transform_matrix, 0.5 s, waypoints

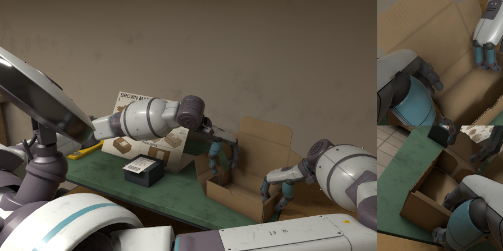R 786 -276 875, 1 4 -100, 10 99 4, 7, tips 22 49 150, 30 76 154, 7 76 154. L 771 -81 965, 4 -7 -100, -93 37 -7, 59, tips 21 -18 153, 30 -97 154, 6 -97 155. Base. Camera -108 -528 1470, 77 53 -34, 58 -82 3
right matrix: -0.995 0.099 0.007 0.786 0.099 0.994 0.037 -0.276 -0.003 0.037 -0.999 0.875; gripper: 0.007; thumb: 0.022 0.049 0.150; index: 0.030 0.076 0.154; middle: 0.007 0.076 0.154
left matrix: -0.377 -0.925 0.043 0.771 -0.925 0.374 -0.067 -0.081 0.046 -0.065 -0.997 0.965; gripper: 0.059; thumb: 0.021 -0.018 0.153; index: 0.030 -0.097 0.154; middle: 0.006 -0.097 0.155
base: 0.000 0.000 0.000

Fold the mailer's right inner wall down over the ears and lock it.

right matrix: -0.995 0.099 0.007 0.786 0.099 0.994 0.039 -0.276 -0.003 0.040 -0.999 0.874; gripper: 0.000; thumb: 0.025 0.068 0.142; index: 0.029 0.056 0.146; middle: 0.007 0.064 0.148
left matrix: -0.490 -0.838 0.241 0.707 -0.869 0.490 -0.062 -0.191 -0.066 -0.240 -0.969 0.962; gripper: 0.058; thumb: 0.022 -0.018 0.153
